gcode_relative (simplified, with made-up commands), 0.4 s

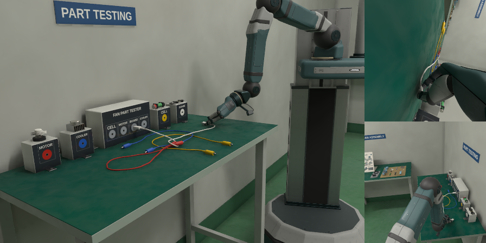R 361 -494 813, -13 -81 -57, 99 -15 -1, 1, tips 15 35 124, 17 58 125, 7 44 65. Base. Camera 1696 -250 1148, -94 -25 -24, -25 97 -3

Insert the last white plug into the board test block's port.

G91 G1 X0.6 Y0.4 Z4.4 A0.0 B0.0 C0.0 S0.0
M100 (middle) 0.0 1.2 -2.3
